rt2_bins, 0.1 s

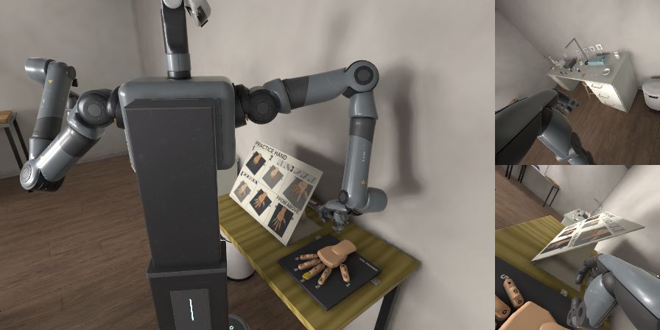R 44 -485 113, 13 2 -99, 93 34 13, 12, tips 17 26 107, 26 66 109, 6 44 75, -13 40 67. L 374 450 441, 0 0 -100, -100 0 0, 96, tips 17 13 122, 29 -106 123, 6 -107 125, -18 -107 121. Base. Camera -716 -105 716, 91 -9 -42, -10 -99 0

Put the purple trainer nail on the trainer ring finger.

0 143 118 127 126 130 128 221 128 128 128 128 128 128 128 128 128 128 128 128 128 128 128 128 128 128 0 128 128 128 128 128 128 128 128 128 128 128 128 128 128 128
